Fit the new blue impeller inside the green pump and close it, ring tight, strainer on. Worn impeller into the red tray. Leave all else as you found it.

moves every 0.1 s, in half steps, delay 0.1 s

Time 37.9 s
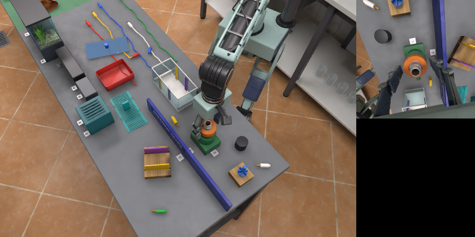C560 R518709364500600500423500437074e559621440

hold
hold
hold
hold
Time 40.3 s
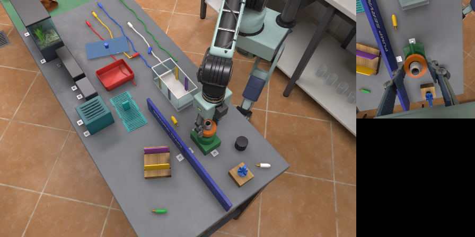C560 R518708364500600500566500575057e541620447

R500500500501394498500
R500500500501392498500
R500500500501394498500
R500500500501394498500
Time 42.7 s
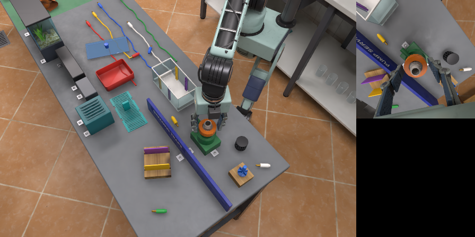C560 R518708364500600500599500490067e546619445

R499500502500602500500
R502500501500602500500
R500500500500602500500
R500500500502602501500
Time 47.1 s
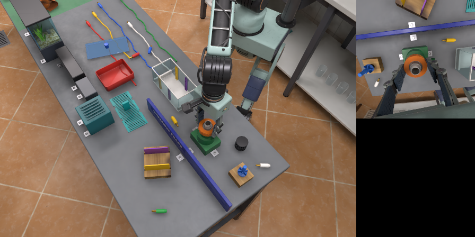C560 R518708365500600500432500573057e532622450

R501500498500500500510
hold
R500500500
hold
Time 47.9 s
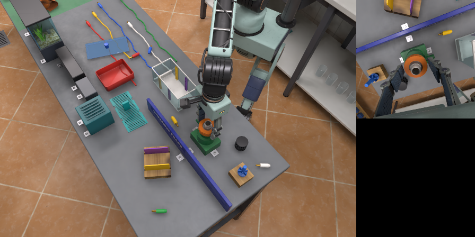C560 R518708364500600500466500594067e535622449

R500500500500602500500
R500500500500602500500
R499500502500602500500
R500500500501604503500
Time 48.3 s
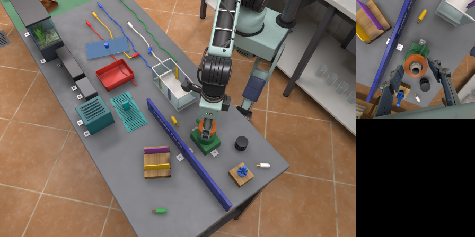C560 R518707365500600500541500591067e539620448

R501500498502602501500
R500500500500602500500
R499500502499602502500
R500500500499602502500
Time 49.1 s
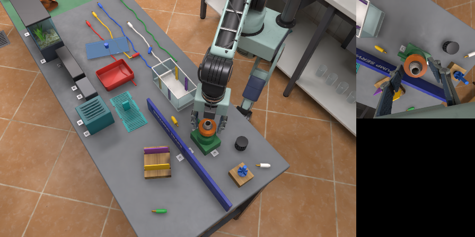C560 R518707364500600500592500462067e548619445

R499500502500600500500
R500500500500602500500
R500500500500602500500
R500502500502602501500
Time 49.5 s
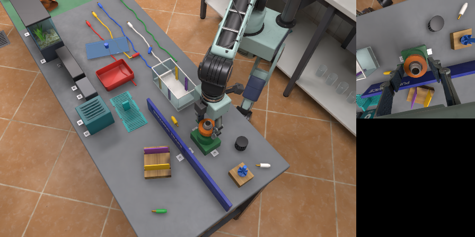C560 R518707364500600500541500409067e551619443

R500500500501602503500
R500500500499602502500
R500500500500578500500
R500500500500538500500
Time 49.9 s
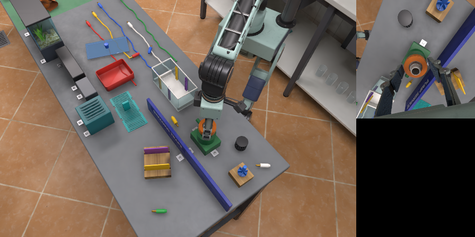C560 R518708364500600500472500404067e555620441

hold
hold
R500500500500500500479
hold
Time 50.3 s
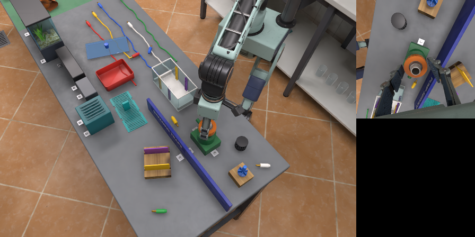C560 R518708364500600500467500405065e556620441

hold
hold
hold
hold
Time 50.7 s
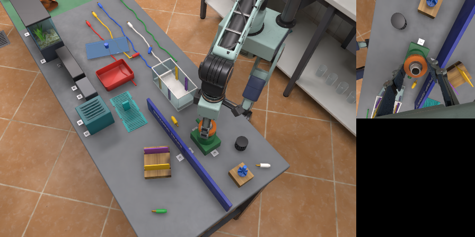C560 R518708364500600500467500406057e556620441

R500500500500476500500
R500500500500436500500
R500500500500408500500
R500500500500400500500
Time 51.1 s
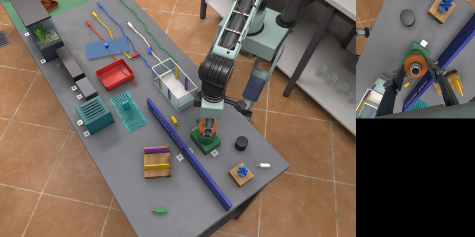C560 R518707364500600500508500400057e554620443

R500500500501398498500
R500500500501396498500
R500500500501398498500
R500500500501398498500
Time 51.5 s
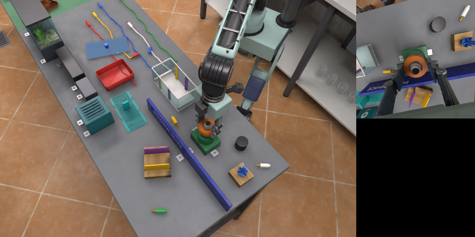C560 R518707364500600500575500433057e549619444

R500500500501398498500
R500500500500398500500
R500500500501398498500
R500500500501398498500
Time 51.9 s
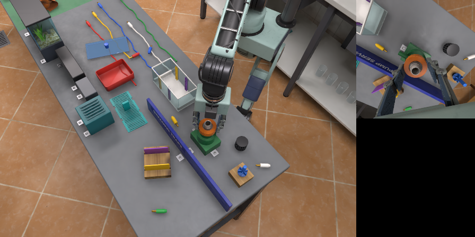C560 R518707364500600500600500504057e545619446

R500500500501398498500
R500500500501398498500
R500500500499398497500
R500500500501398498500
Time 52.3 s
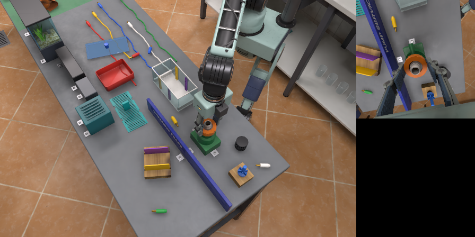C560 R518707365499600500570501572057e541620447

R500500500501396498500
R500500500501396498500
R500500500501400498500
R500500500501398498500
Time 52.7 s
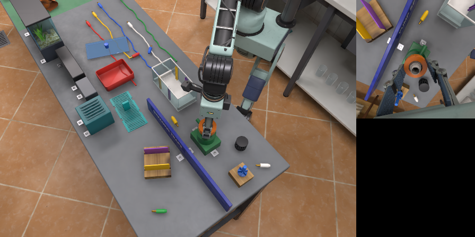C560 R518707365500600499500501600057e537620449

R500500500503398499500e485508500
R501500498503398499500
R501498498500420500500
R500494500498462499500
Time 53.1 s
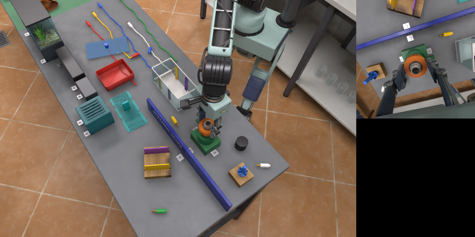C560 R518707364500600501435500576057e533622449

R500492500
R500496500500500500500
hold
hold
R500478500
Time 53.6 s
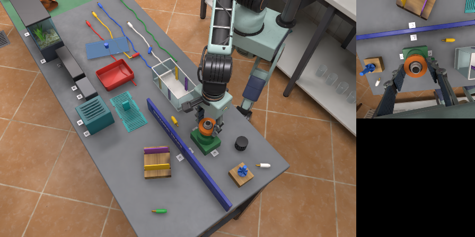C560 R518706364500600500432500573057e533622450

R500454500
R504434502500498500500
R509430504
R521440512502494501500
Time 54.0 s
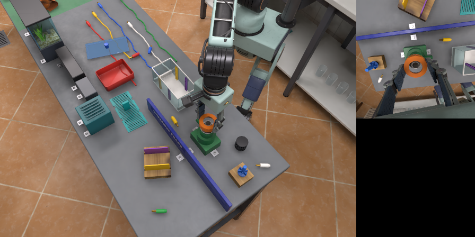C560 R519695365500600500431500573057e535620451

R535462520502490501500
R552494530500486500500
R563528537501484498500
R563560537501482498500
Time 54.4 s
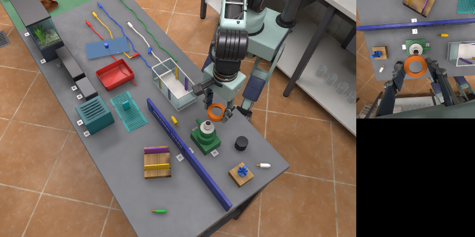C560 R528690370500600500426500567057e540614457

R560582533501482498500
R549594528501480498500
R539600522501480498500
R526604516501482498500
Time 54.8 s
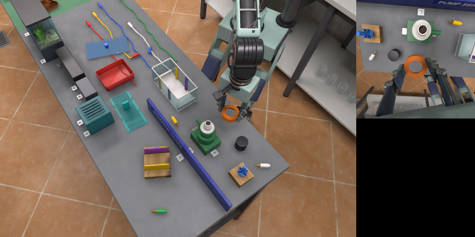C560 R539708376500600501417500555057e541612459

R517602510500484500500
R508582506500488500500
R504556502
R502528501
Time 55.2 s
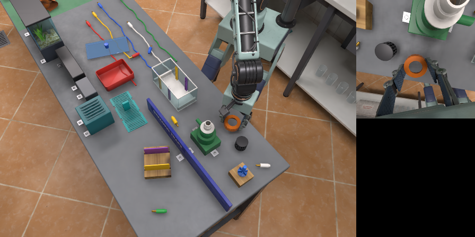C560 R543728378500600502411500546057e538617454

hold
hold
hold
R500500500
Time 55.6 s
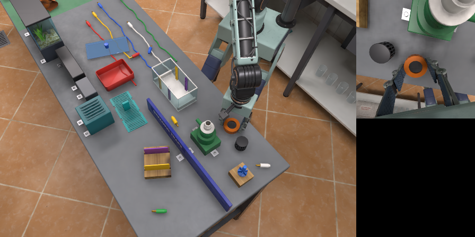C560 R543730378500600501411500546057e538617453

R500504500
R500508500
R500510500
R500508500
R500508500
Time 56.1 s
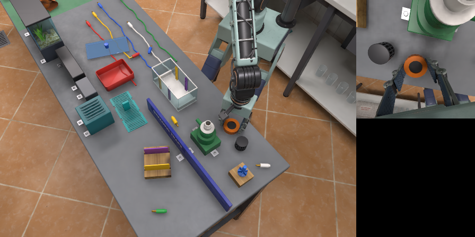C560 R543732378500600501411500547057e537618453

R500510500
R500510500
R500500500
hold
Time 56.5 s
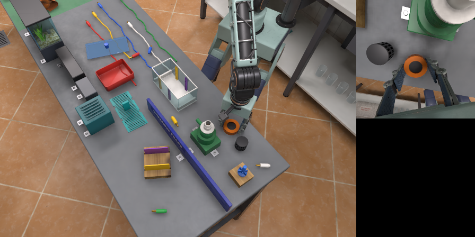C560 R543733378501600501411500546057e537618453

hold
hold
hold
hold
R498500499500500500519
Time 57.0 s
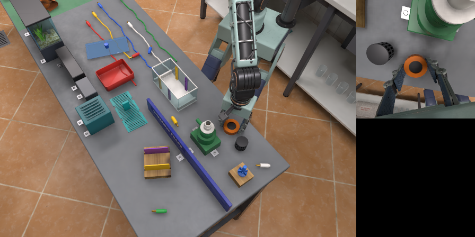C560 R543733378500600501411500546057e537618452

hold
hold
hold
hold
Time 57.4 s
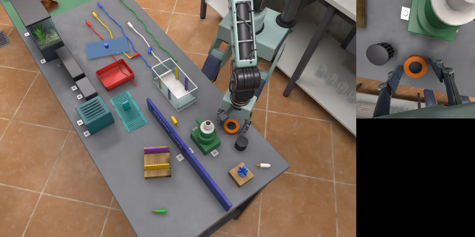C560 R543733378500600501411500547076e537618452

hold
R500478500
R498454499495500502500
R495436498485500509500
R489428495476502514497
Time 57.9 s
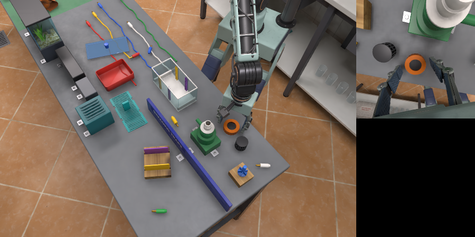C560 R542724378498600496411500546076e540613458

R484426493471504516500
R478430490470504517492
R474434489470504517500
R472436485470504517494
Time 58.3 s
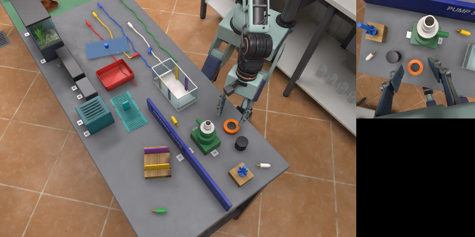C560 R538709376485596475413499549068e550604472

R467436485470504517500
R463438484470504517494
R457444483470504517500
R455452482471504516497
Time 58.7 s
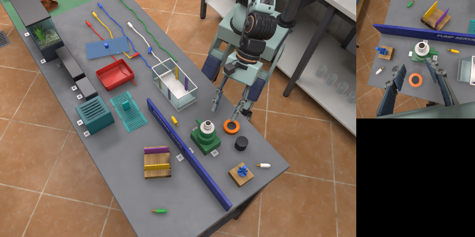C560 R530696373472585455415499552057e559599483

R457470483476504515500
R463490484480502511500
R476512489486502507500
R486524496493502506500
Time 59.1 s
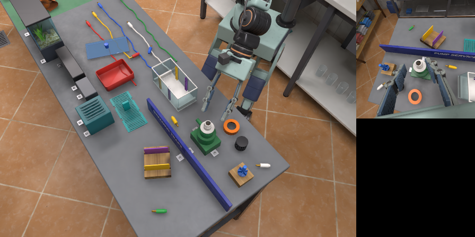C560 R522693369464574444416500554054e561599484

R498518499
R500506500
hold
hold
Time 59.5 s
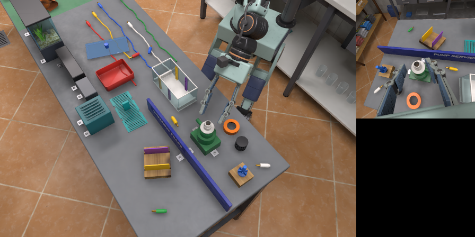C560 R521695369463573443416500554054e561599483

R494512493
R488524488498500499494
R487532485
R490532487500500500489
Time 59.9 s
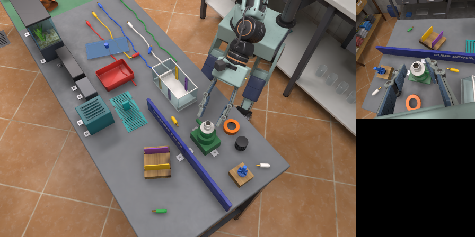C560 R520699368463573443416500554051e559600481

R492528488
R493524490
R498514495
hold
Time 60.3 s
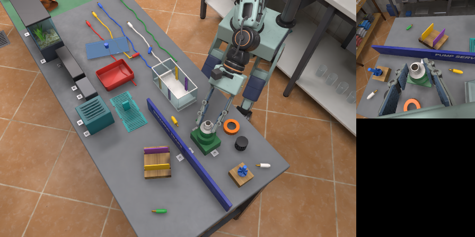C560 R518705365463573443416500554043e556602475

hold
R499498502500500500471
hold
R500500500
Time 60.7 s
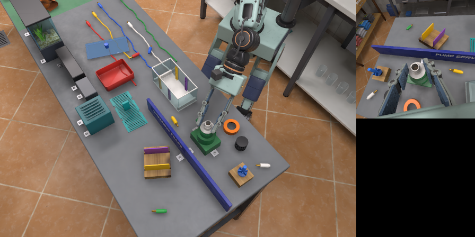C560 R518704365463573443416500554034e556602475

hold
hold
hold
hold
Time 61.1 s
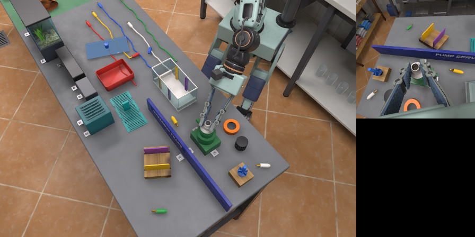C560 R518704365463573443416500554024e556602475

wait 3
R497500501
hold
hold
R498482499
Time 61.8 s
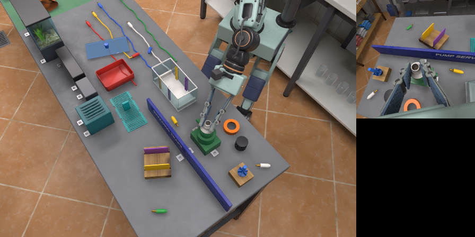C560 R518704365463573442416500554024e556602475

R496464498
R496448500
R500446504500502500500
R504452515500506500500
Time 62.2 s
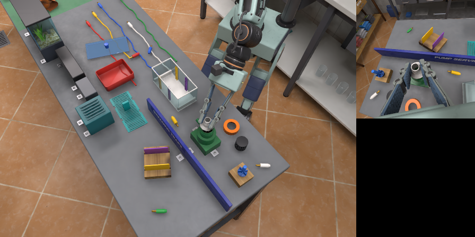C560 R518696365463573443416500554024e558600480

R508468527500512500500
R508496545500518500500
R510526561500522500500
R512552571500526500500
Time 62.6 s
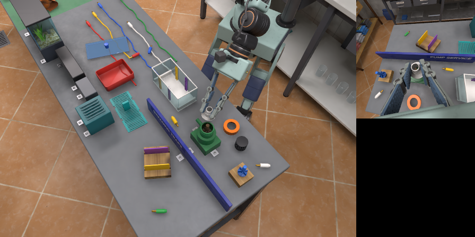C560 R519692373457573447422500563024e564598486

R511572573502530501500
R511584568502532501500
R512590562501534498500
R509594554501534498500
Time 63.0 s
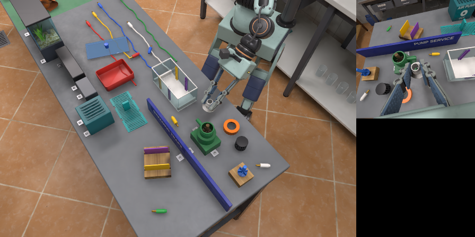C560 R522708389446573458438500578024e563599482

R507592543500530500500
R506576527500520500500
R503554512
R500528504
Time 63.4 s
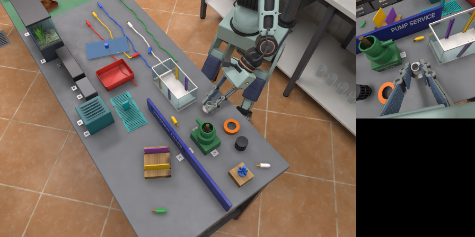C560 R523726396439573468453500588024e557604468

R500510500
hold
hold
R500498500500502500500
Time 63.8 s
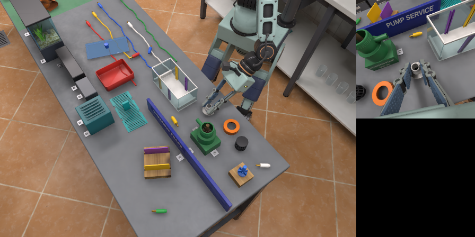C560 R523728396439573468453500588024e557604467

R500500500
R500504500
R500508500
R499510502
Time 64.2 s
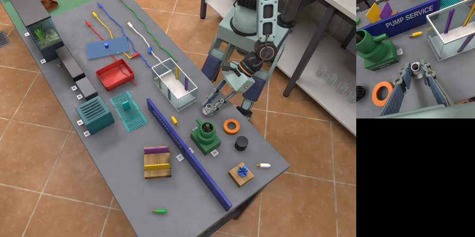C560 R523729396439573469454500589024e556605466

R500510500
R500508500
R500508500
R500500500
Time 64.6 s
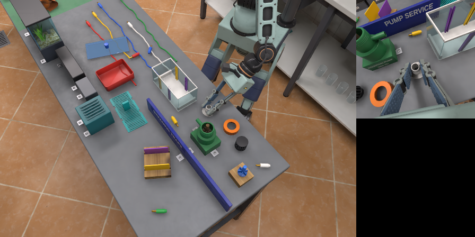C560 R523730396439573468454500589024e556605465

hold
hold
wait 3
R500500500500500500522
hold
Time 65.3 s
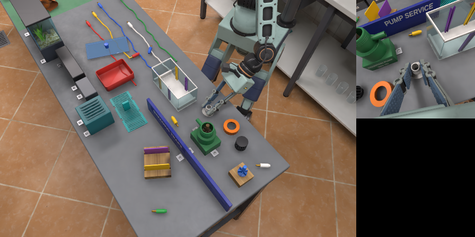C560 R523730396439573468454500589024e556605465

hold
hold
hold
hold
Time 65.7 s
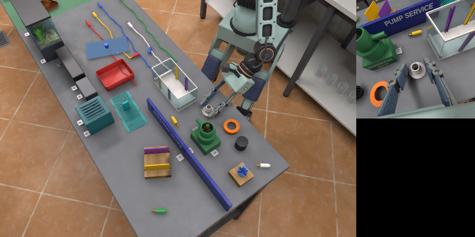C560 R523730396439573468454500589046e556605465

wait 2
R500480500
R500458500
R501440494500496500500
R499430482500492500500
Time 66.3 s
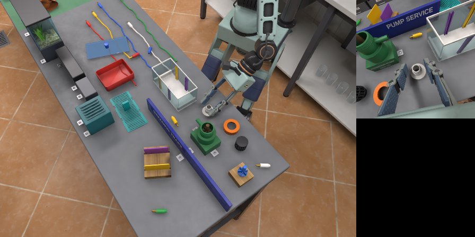C560 R523724396439573468453500588046e559602472

R498422466497488503500
R497420453496484505497
R497424442498480505500
R496428435498480505496
